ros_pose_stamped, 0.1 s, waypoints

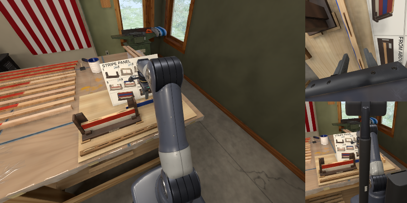R 590 -70 98, 0 1 -100, 100 1 0, 44. Base. Camera 17 121 628, 66 -28 -70, -39 -92 0
pose: {position: {x: 0.5902, y: -0.0699, z: 0.0983}, orientation: {x: -0.703, y: -0.711, z: -0.001, w: 0.004}}
gripper: {position: 0.0435}
base: {forward: 0.0000, left: 0.0000, turn_left: 0.000}

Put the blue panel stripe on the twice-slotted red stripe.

pose: {position: {x: 0.5904, y: -0.0699, z: 0.0900}, orientation: {x: -0.701, y: -0.713, z: 0.000, w: 0.000}}
base: {forward: 0.0000, left: 0.0009, turn_left: 0.000}
